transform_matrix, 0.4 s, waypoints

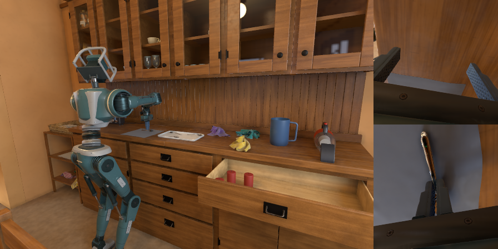R 505 29 214, -1 0 -100, 100 5 -1, 5. L 426 300 304, 1 -1 -100, 100 4 1, 110. Base. Camera -770 -1289 599, 80 56 -20, 57 -82 -3
right matrix: -0.046 0.999 -0.006 0.505 0.999 0.046 -0.001 0.029 -0.001 -0.006 -1.000 0.214; gripper: 0.005
left matrix: -0.035 0.999 0.007 0.426 0.999 0.035 -0.008 0.300 -0.008 0.007 -1.000 0.304; gripper: 0.110
base: 0.000 0.000 0.000

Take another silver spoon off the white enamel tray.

right matrix: -0.045 0.999 -0.001 0.505 0.999 0.045 0.000 0.029 0.000 -0.001 -1.000 0.209
